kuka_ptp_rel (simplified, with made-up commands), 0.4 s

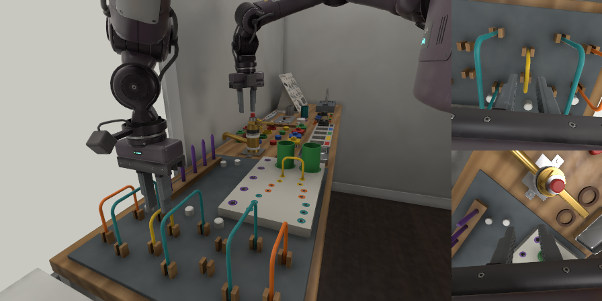R joints 119 36 -129 85 -71 24 -1, 555 -264 190, 0 0 -100, -70 -71 0, 32. L joints 106 36 -124 87 -66 14 51, 536 227 101, 0 0 -100, 100 1 0, 26. Torso joints 735. Base. Camera 249 496 327, 44 -83 -33, -89 -45 -5

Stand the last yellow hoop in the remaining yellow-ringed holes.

R: PTP_REL {A1 0.04, A2 0.06, A3 0.01, A4 0.10, A5 0.00, A6 -0.03, A7 0.03}
L: PTP_REL {A1 -1.77, A2 -0.35, A3 -0.17, A4 -0.70, A5 1.24, A6 -1.01, A7 -0.03}
L: GRIP(0.0)
